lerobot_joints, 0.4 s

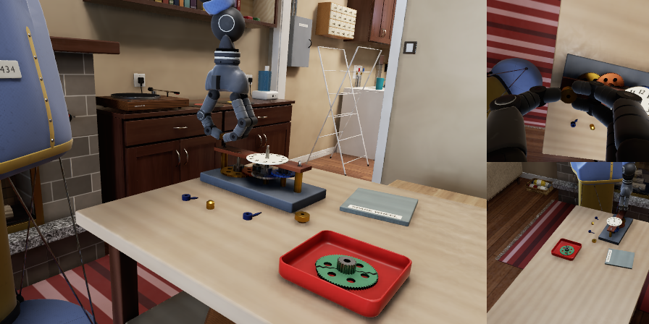R joints 126 14 -119 113 -59 25 -150, 658 41 100, 0 0 -100, 92 -40 0, 15, tips 0 -21 159, 15 16 160, -15 17 160. Torso joints 513. Camera 845 -823 278, -15 95 -26, 98 17 4
{"j1.pos": 125.7, "j2.pos": 14.2, "j3.pos": -118.7, "j4.pos": 112.7, "j5.pos": -59.4, "j6.pos": 24.5, "j7.pos": -149.9, "grip.pos": 10, "thumb_x.pos": 0.0, "thumb_y.pos": -21.4, "thumb_z.pos": 158.9, "index_x.pos": 15.2, "index_y.pos": 15.5, "index_z.pos": 159.9, "middle_x.pos": -15.2, "middle_y.pos": 17.2, "middle_z.pos": 159.9, "t1.pos": 512.6}

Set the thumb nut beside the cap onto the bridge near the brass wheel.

{"j1.pos": 125.0, "j2.pos": 14.1, "j3.pos": -119.0, "j4.pos": 112.8, "j5.pos": -59.1, "j6.pos": 23.5, "j7.pos": -149.7, "grip.pos": 0, "thumb_x.pos": 0.0, "thumb_y.pos": -16.4, "thumb_z.pos": 156.6, "index_x.pos": 15.2, "index_y.pos": 12.4, "index_z.pos": 158.7, "middle_x.pos": -15.2, "middle_y.pos": 12.1, "middle_z.pos": 157.8, "t1.pos": 512.6}
